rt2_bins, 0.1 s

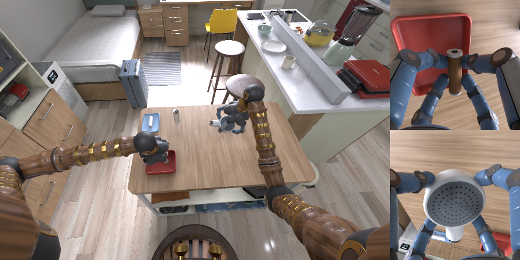R 706 -157 138, 22 22 -95, -76 65 -3, 87, tips 0 -54 178, 54 -1 178, 0 53 178, -53 -1 178. L 533 204 85, 34 4 -94, 59 77 25, 29, tips 0 25 177, 25 -1 176, 2 -24 176, -24 2 176. Base. Head 2 53. Camera 111 3 861, 60 2 -80, 3 -100 0

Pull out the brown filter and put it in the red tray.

0 128 128 128 128 128 128 161 128 128 128 128 128 128 128 128 128 128 128 128 128 127 122 128 128 128 237 128 128 128 128 128 128 128 128 128 128 128 128 128 128 128 128 128
